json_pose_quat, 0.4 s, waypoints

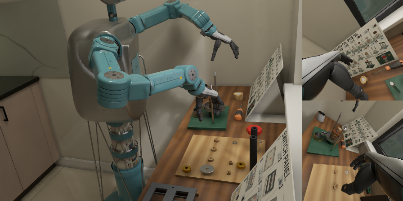R 430 -260 162, 0 1 -100, 80 60 1, 60, tips 15 9 124, 24 84 126, 7 84 125. L 543 166 262, 0 0 -100, -100 -8 0, 96, tips 15 12 123, 24 -105 124, 6 -106 125. Base. Camera 380 -1303 680, -14 91 -39, 99 10 -12
{"right": {"position": [0.430, -0.260, 0.162], "rotation": [0.000, 0.446, 0.895, 0.003], "gripper": 0.060, "thumb": [0.015, 0.009, 0.124], "index": [0.024, 0.084, 0.126], "middle": [0.007, 0.084, 0.125]}, "left": {"position": [0.543, 0.166, 0.262], "rotation": [0.001, 0.734, -0.679, 0.001], "gripper": 0.096, "thumb": [0.015, 0.012, 0.123], "index": [0.024, -0.105, 0.124], "middle": [0.006, -0.106, 0.125]}, "base": [0.000, 0.000, 0.000]}

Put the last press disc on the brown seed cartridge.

{"right": {"position": [0.407, -0.403, 0.074], "rotation": [0.000, 0.446, 0.895, 0.002], "gripper": 0.061}}
